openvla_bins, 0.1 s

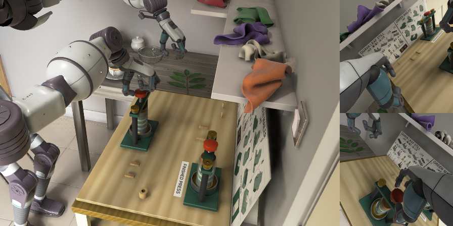R -110 -72 1163, -6 81 59, 97 -8 22, 27, tips 13 26 134, 36 91 135, 8 56 87. L 12 -252 1396, -5 82 58, -84 -35 42, 21, tips 25 -29 133, 25 -87 135, 9 -55 92. Base. Camera 841, 6 -81 -58

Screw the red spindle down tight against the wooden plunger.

128 128 128 128 128 128 36 128 130 128 128 126 128 128 128 128 128 128 128 128 128 128 44 128 128 128 128 128 128 128 128 128 128 128 128
